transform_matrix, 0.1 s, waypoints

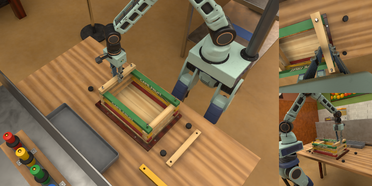R 426 -298 157, 0 0 -100, -1 -100 0, 27. Base. Camera 940 347 1154, -42 -40 -81, -68 73 -1
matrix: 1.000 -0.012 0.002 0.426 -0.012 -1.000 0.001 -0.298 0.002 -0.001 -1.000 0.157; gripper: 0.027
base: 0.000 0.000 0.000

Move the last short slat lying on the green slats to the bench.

matrix: 1.000 -0.009 -0.002 0.426 -0.009 -1.000 0.001 -0.298 -0.002 -0.001 -1.000 0.169; gripper: 0.000
